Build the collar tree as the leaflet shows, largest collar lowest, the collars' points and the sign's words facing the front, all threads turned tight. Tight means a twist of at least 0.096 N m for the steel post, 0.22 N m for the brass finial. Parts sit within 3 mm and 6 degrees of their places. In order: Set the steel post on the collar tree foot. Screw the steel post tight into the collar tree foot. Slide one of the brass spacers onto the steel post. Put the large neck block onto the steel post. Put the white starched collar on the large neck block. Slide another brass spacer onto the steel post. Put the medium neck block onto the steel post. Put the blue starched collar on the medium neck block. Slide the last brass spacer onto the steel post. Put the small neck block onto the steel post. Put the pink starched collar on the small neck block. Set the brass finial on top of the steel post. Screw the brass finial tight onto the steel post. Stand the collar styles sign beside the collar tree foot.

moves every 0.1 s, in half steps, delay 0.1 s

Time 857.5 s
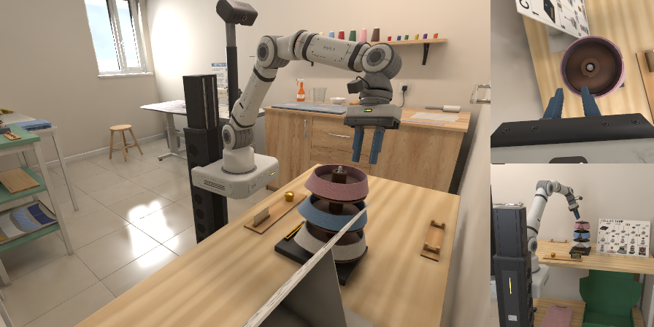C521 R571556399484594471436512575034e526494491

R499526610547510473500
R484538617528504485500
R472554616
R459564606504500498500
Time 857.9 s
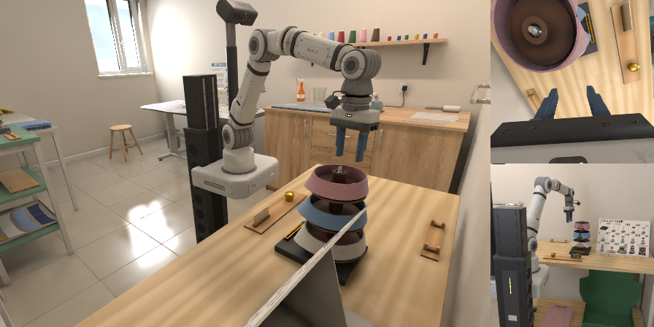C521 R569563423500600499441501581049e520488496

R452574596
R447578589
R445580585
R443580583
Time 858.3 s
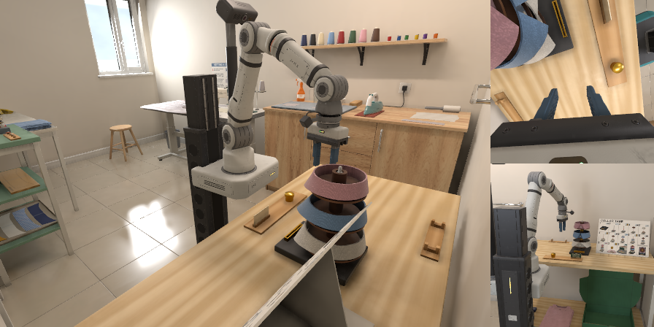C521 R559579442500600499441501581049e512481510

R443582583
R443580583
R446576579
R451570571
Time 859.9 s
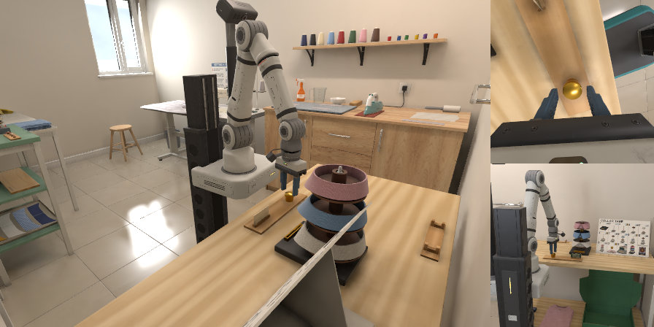C521 R540614470500600500441500581049e509479514

R500528502
R500514500
hold
hold
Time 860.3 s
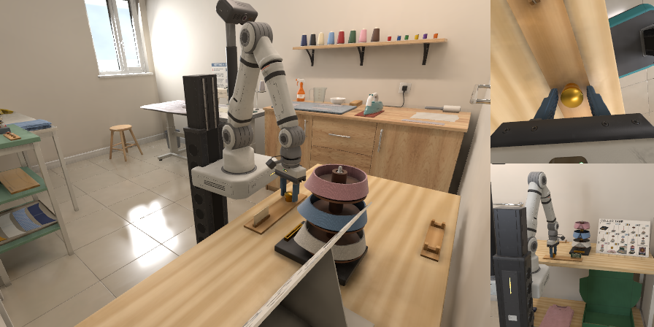C521 R540619470500600500441500581049e512482509

R500498500500500500460
R500498500502500500460
R500500500500500500460
R500500500500500500460
R500500500500500500464
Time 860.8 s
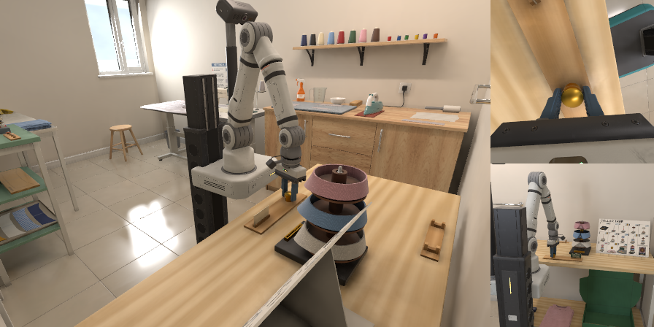C521 R540619470500600500441500581036e512482509

hold
R500496500
R500478498
R500454496500498500500
R504430480496486498500
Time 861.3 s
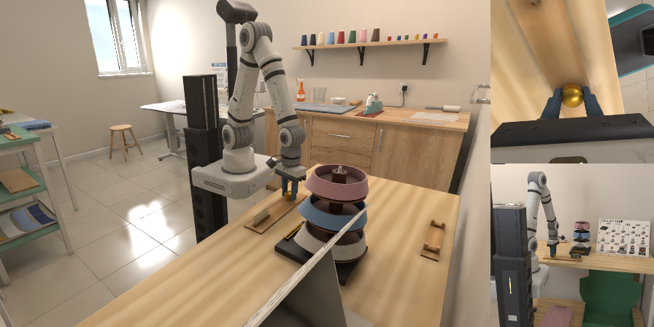C521 R540618470500600500441500581035e511481510

R510416463492472495500
R513406447490452495500
R514402437492438497500
R515406433494430501500
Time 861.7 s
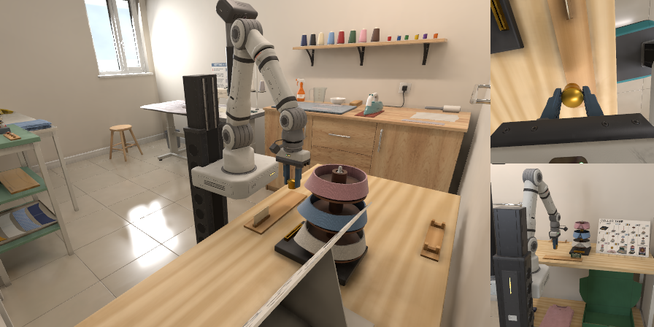C521 R542601463503600496426505567035e503477520

R513416435498426504500
R512424437501424506500
R512430439503424506500
R512436439503426506500
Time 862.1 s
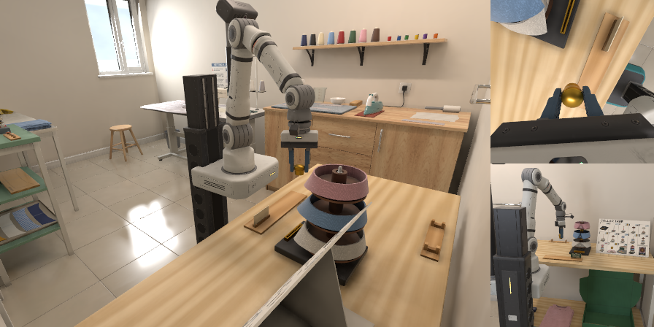C521 R544582450503600495402504520035e502477521

R512440439505426507500
R514442437508424505500
R515444433508424503500
R513444431508424503500
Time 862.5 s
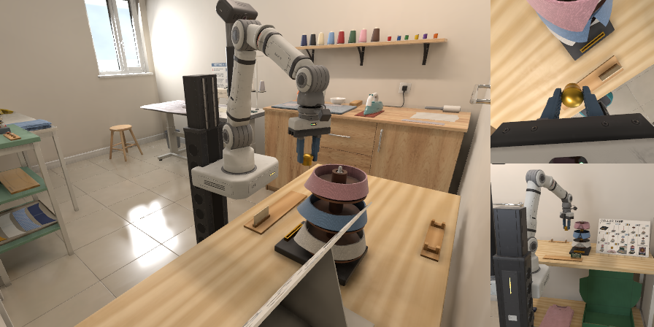C521 R547569437500600500406500465035e506479513

R513444427506424501500
R516444421506426499500
R519444415504426496500
R519444409500428496500
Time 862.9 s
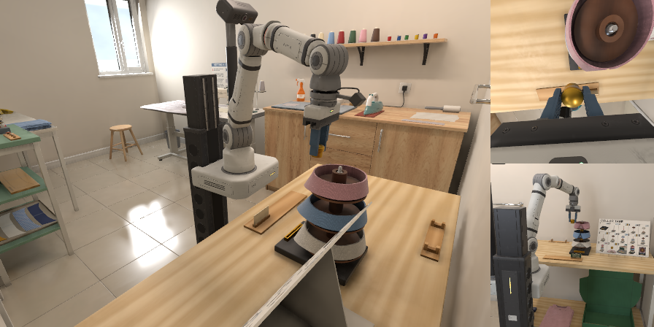C521 R550557421498600505439502421035e511485500

R519442407496434496500
R518448417494448495500
R515460431492462495500
R511482455494476495500
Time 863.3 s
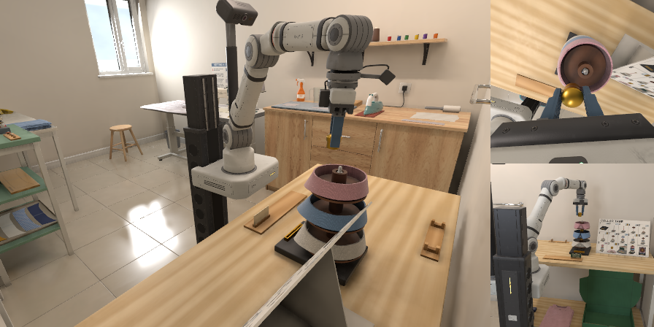C521 R555545403498600503482503402035e517494484

R504502476496488498500
R503508490
R500502498
hold
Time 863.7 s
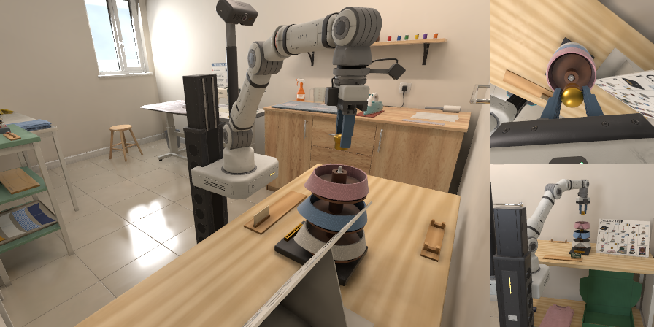C521 R556544396500600500493500400035e518498479

hold
hold
R502512502
R504526502
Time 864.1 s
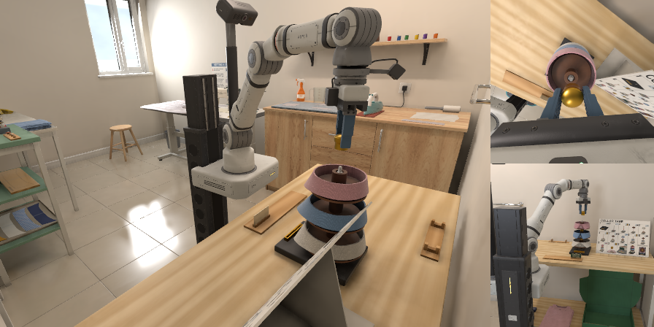C521 R556544396500600500493500400035e518498479

R506536505
R504536504
R502530502
R500524500
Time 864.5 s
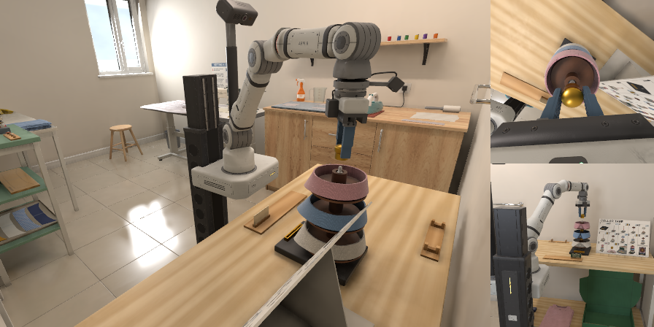C521 R557551397500600500493500400035e518498480

R500514500
hold
hold
hold
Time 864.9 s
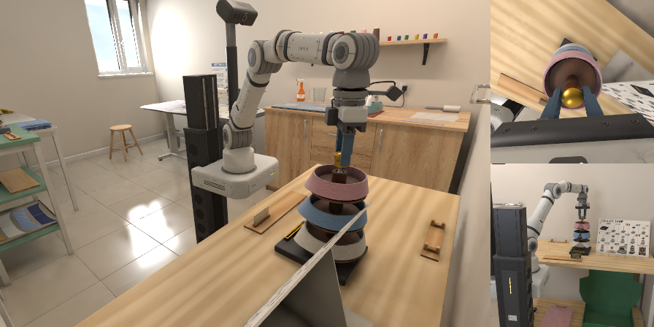C521 R557554396500600500493500400035e518498480

hold
R500500502
R500504500
R500508500
R500508500
R500508502
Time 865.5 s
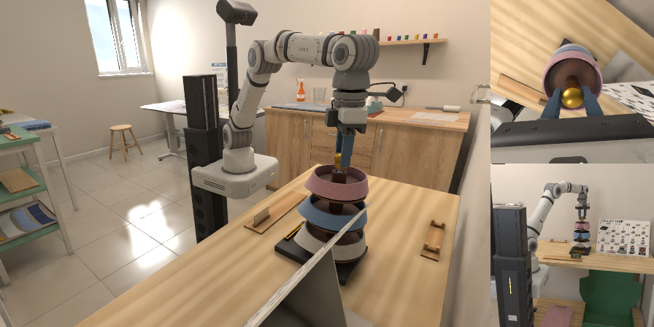C521 R557555396500600500493500400035e518498480

R500508502
R500506500
hold
hold
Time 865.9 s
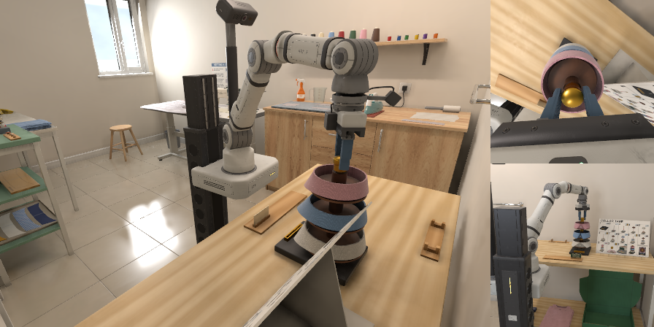C521 R557557396500600500493500400035e518498480

R502502500500544500500
R502502500500588500500
R502502500500606500500
R502502502500608500500
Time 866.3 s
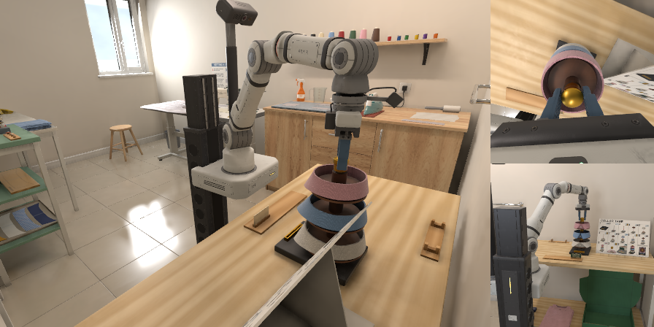C521 R557557396500600500463500407035e518498480

R502502502500610500500
R502502502500610502500
R502502502500610502500
R502502502500610502500
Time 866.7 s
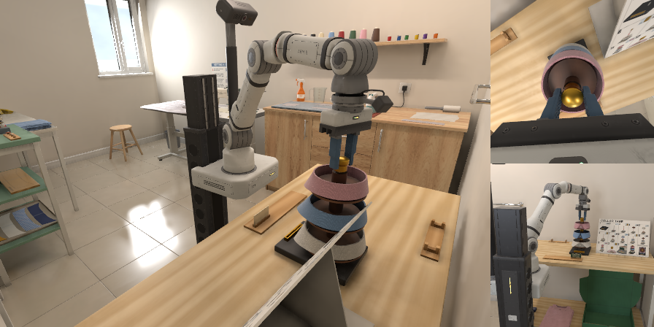C521 R557557396500600500408500461035e518498480

R504502502500608502500
R504502502500608502500
R504502502500610502500
R504502502500610502500
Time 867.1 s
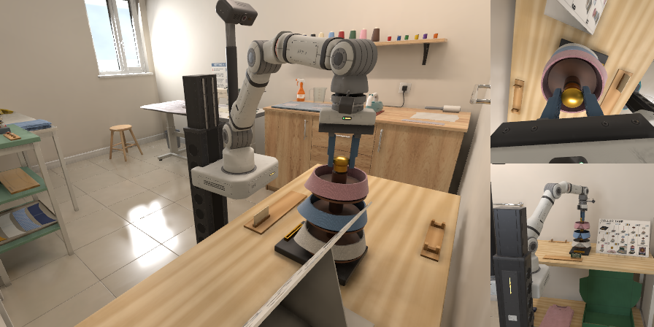C521 R557557396500600500408500538035e518498480

R504502502500610500500
R506502503500610500500
R506502503500608500500
R506502503500608500500
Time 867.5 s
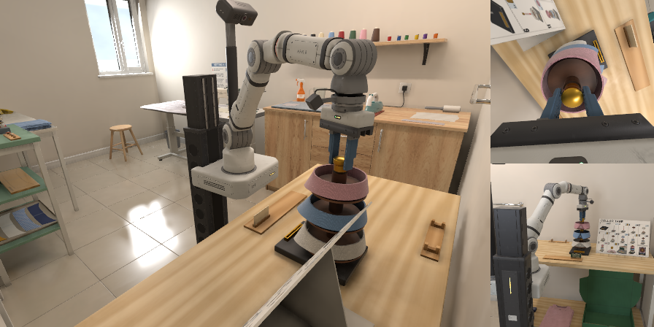C521 R556557396500600500464500593035e518497480

R506502501500610500500
R506502501500610500500
R506502501498608500500
R506502501498602500500
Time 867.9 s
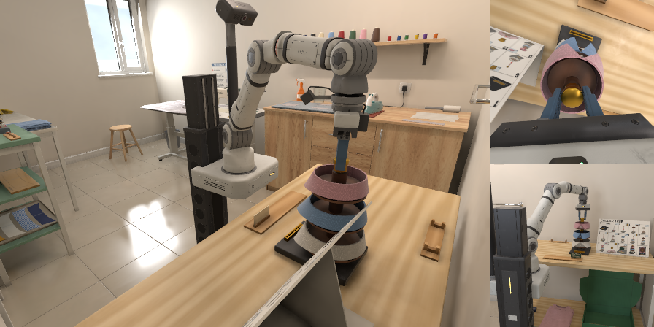C521 R556557397500600500541500591035e518498480

R506502499498566500500
hold
hold
hold
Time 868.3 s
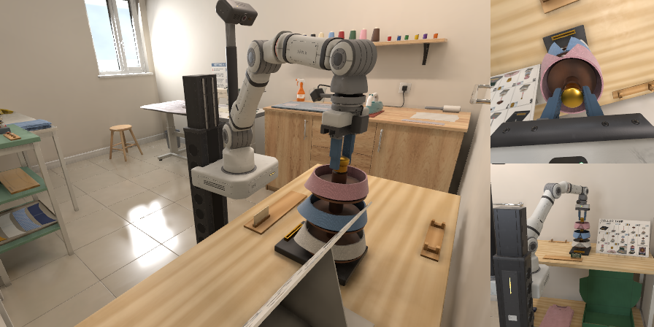C521 R556557397500600500579500562035e518498480

R502500500500500500500
hold
hold
hold
R500498500
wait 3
R500500500500500500510
R500500500500500500509
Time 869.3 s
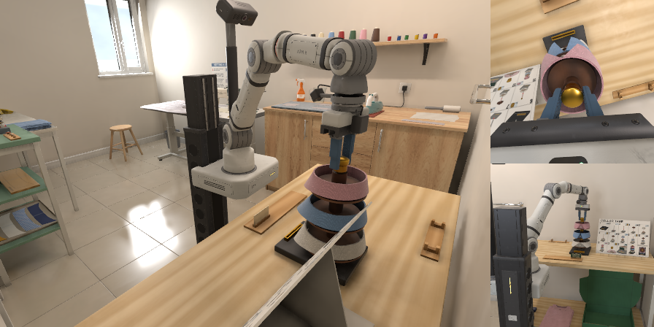C521 R556557397500600500579500562035e518497480

hold
hold
R500500500500490500500
R502500500500450500500
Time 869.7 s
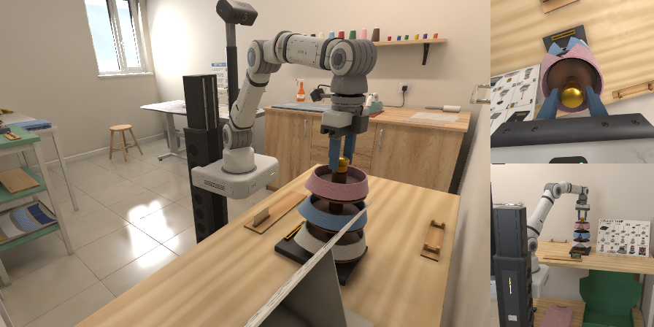C521 R556557397500600500578500562044e518497480

R504502498500410500500
R504502498500390500500
R502500500500386498500
R500500502500386498500
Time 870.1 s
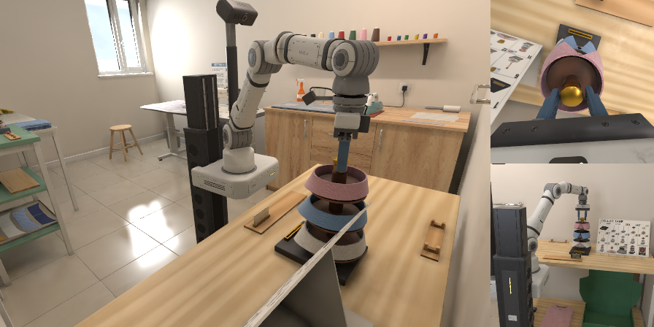C521 R557558396500600500525500597044e518498480

R498500500500388500500
R498500500500388500500
R500500500502386500500
R500498500502386500500
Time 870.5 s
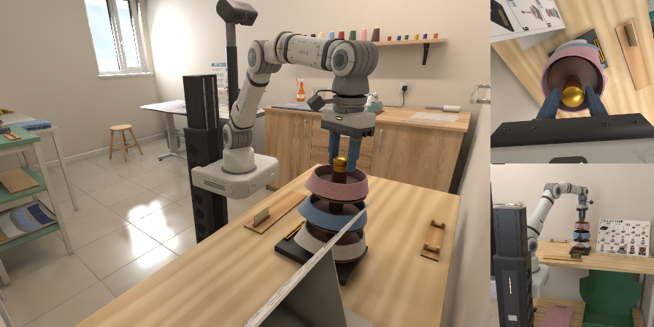C521 R557558396500600500445500584044e518497480

R500500500502386498500
R500500500502386498500
R498498502500388500500
R500500500500388500500
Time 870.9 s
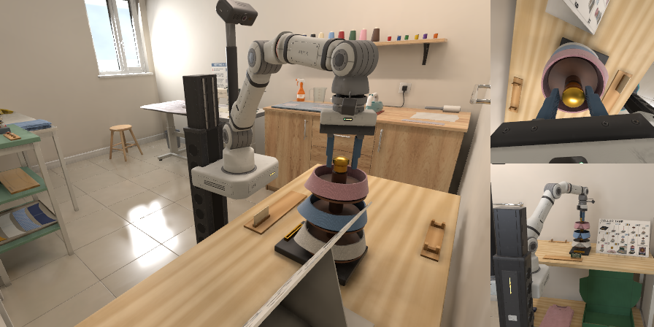C521 R557558396500600500401500516044e518498480

R500500500500386498500
R500500500502386498500
R500498500500388500500
R500498500500388500500
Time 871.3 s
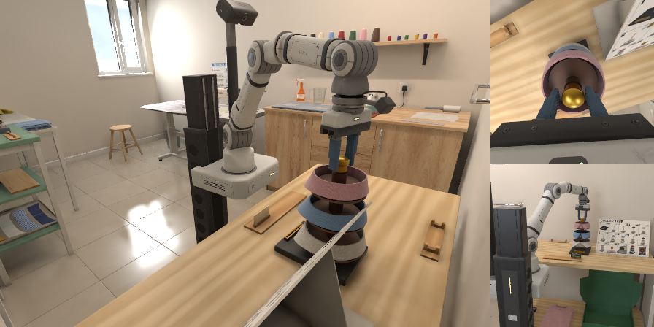C521 R557558397500600500422500438044e518498480

R500500500500386500500
R500500500502386500500
R500500502502386500500
R500500500500386498500
